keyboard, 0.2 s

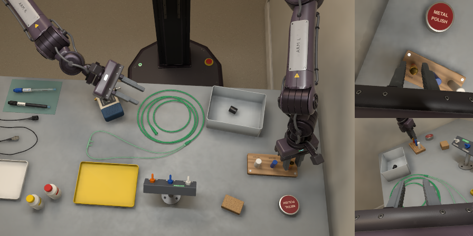R -140 975 534, 86 42 -28, -38 17 -91, 34. L 330 1096 353, 8 96 -26, -96 0 -29, 29. Camera 1950, -2 91 42, 100 2 0

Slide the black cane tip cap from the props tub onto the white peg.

-
